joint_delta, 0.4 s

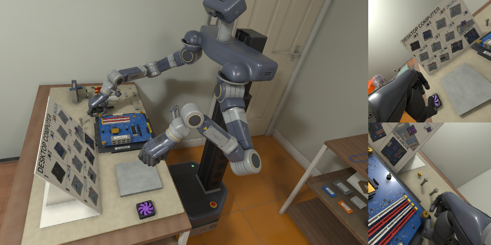R joints 46 55 -79 82 42 -60 20, 591 -191 35, 0 0 -100, 97 24 0, 9, tips 17 29 106, 18 64 108, 6 43 74, -10 41 65, -21 40 59. L joints 82 55 -62 116 55 -91 13, 432 349 183, 0 0 -100, -100 1 0, 10, tips 18 -29 107, 17 -64 108, 6 -44 74, -10 -40 66, -22 -39 59. Torso joints 542. Base. Camera 616 904 797, -37 -73 -58, -92 36 14

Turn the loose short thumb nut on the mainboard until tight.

R468493502509469487541501t500500500i500500500m500500499r500500500l500499500 L500500500497500502497501t500500500i500500500m500500500r500500500l500500500 B500500499
